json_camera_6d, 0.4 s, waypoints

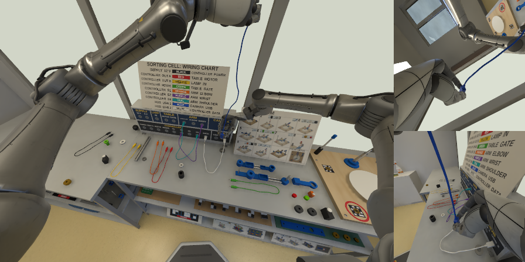R 132 18 676, -40 90 18, -78 -43 45, 1, tips 16 37 134, 18 62 135, 7 47 73, -11 43 65. L 151 -322 367, 64 -48 59, -76 -45 47, 2, tips 16 -38 134, 17 -65 137, 7 -49 67, -11 -46 60. Base. Camera 1499, 0 -72 -70
{"right": {"position": [0.132, 0.018, 0.676], "rotation": [-0.484, -0.036, -0.874, -0.780, -0.435, 0.450], "gripper": 0.001, "thumb": [0.016, 0.037, 0.134], "index": [0.018, 0.062, 0.135], "middle": [0.007, 0.047, 0.073], "ring": [-0.011, 0.043, 0.065]}, "left": {"position": [0.151, -0.322, 0.367], "rotation": [-0.039, 0.754, 0.655, -0.763, -0.446, 0.468], "gripper": 0.002, "thumb": [0.016, -0.038, 0.134], "index": [0.017, -0.065, 0.137], "middle": [0.007, -0.049, 0.067], "ring": [-0.011, -0.046, 0.060]}, "base": [0.000, 0.000, 0.000]}

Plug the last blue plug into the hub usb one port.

{"right": {"position": [0.127, 0.012, 0.689], "rotation": [-0.500, 0.184, -0.846, -0.813, -0.435, 0.386], "gripper": 0.000, "thumb": [0.020, 0.067, 0.120], "index": [0.023, 0.031, 0.119], "middle": [0.007, 0.048, 0.068], "ring": [-0.011, 0.045, 0.061]}, "left": {"position": [0.127, -0.292, 0.410], "rotation": [-0.081, 0.814, 0.575, -0.801, -0.396, 0.448], "gripper": 0.000, "thumb": [0.019, -0.056, 0.128], "index": [0.020, -0.046, 0.130], "middle": [0.007, -0.049, 0.067], "ring": [-0.011, -0.046, 0.060]}, "base": [0.000, 0.000, 0.000]}
